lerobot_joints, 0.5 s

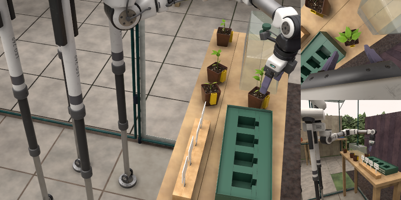R joints -46 99 89 90 77 100 151, 760 19 123, -16 6 -99, 27 96 1, 80. Torso joints 634. Base. Camera 891 -1147 958, -33 70 -63, 90 43 0
{"j1.pos": -46.0, "j2.pos": 99.4, "j3.pos": 89.3, "j4.pos": 89.6, "j5.pos": 76.5, "j6.pos": 99.6, "j7.pos": 151.4, "grip.pos": 73, "t1.pos": 634.0, "forward.pos": 0.0, "left.pos": 0.0, "turn_left.pos": 0.0}

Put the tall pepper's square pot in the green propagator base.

{"j1.pos": -47.0, "j2.pos": 99.1, "j3.pos": 89.5, "j4.pos": 89.7, "j5.pos": 76.9, "j6.pos": 99.5, "j7.pos": 152.9, "grip.pos": 73, "t1.pos": 634.0, "forward.pos": -0.1, "left.pos": -0.2, "turn_left.pos": 0.0}
